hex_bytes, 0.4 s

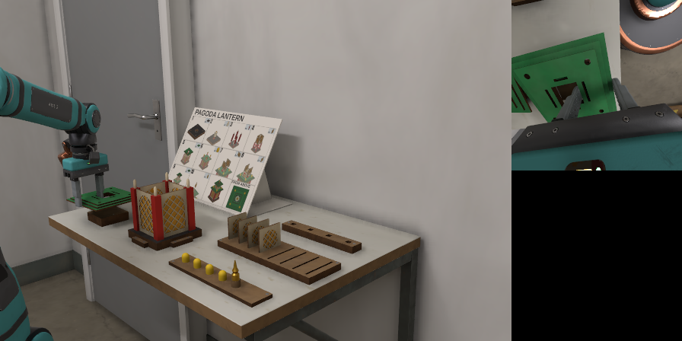R -468 429 1406, 0 100 0, -68 0 -73, 55. Camera 502, -1 25 97, 100 2 0

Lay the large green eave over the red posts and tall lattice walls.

98F7DC4CF7FB7FC81E965
